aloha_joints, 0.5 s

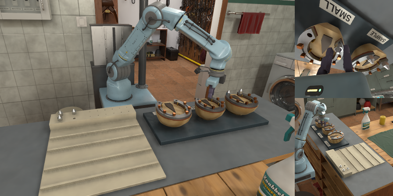R joints -28 35 22 88 -34 71 -7, 466 368 119, -1 0 -100, -65 76 1, 28. Torso joints 437. Base. Camera 1159 -196 486, -85 30 -44, 31 95 3
[-0.482, 0.606, 0.388, 1.541, -0.585, 1.241, -0.122, 0.39, 0.437, 0.000, 0.000, 0.000]

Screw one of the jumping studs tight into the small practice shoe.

[-0.313, 0.623, 0.625, 1.596, -0.734, 1.247, -1.105, 0.39, 0.437, 0.000, 0.000, 0.000]
